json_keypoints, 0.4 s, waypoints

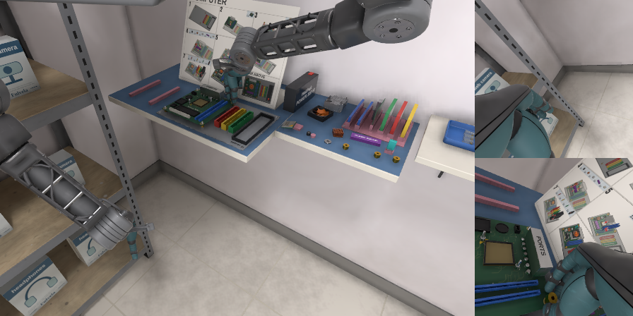R 461 -125 914, 0 -1 -100, 92 40 0, 13, tips 14 32 124, 23 61 126, 6 61 125, -10 40 65. L 75 111 632, -1 0 -100, -88 -48 1, 96, tips 15 12 123, 21 -106 124, 4 -106 125, -13 -107 122. Camera -372 -267 1364, 76 11 -64, 15 -99 0
{"right": {"points": [460.7, -123.9, 1033.6, 445.3, -131.8, 913.6, 475.9, -118.4, 913.5], "thumb": [14.3, 32.4, 123.9], "index": [23.4, 61.1, 125.6], "middle": [5.9, 60.5, 125.0], "ring": [-9.6, 39.9, 65.0]}, "left": {"points": [76.1, 110.9, 751.9, 24.2, 83.2, 632.3, 126.0, 138.8, 631.5], "thumb": [15.0, 12.0, 123.1], "index": [21.1, -105.7, 124.2], "middle": [4.0, -106.2, 125.3], "ring": [-12.6, -106.9, 121.5]}}

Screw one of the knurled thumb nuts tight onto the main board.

{"right": {"points": [461.2, -123.6, 1034.9, 451.2, -127.2, 914.9, 470.2, -120.6, 914.8], "thumb": [16.2, 48.8, 119.3], "index": [22.4, 52.1, 122.9], "middle": [5.8, 52.7, 122.5], "ring": [-9.6, 40.0, 63.8]}, "left": {"points": [75.7, 111.0, 751.9, 23.8, 83.4, 632.3, 125.6, 139.0, 631.5]}}
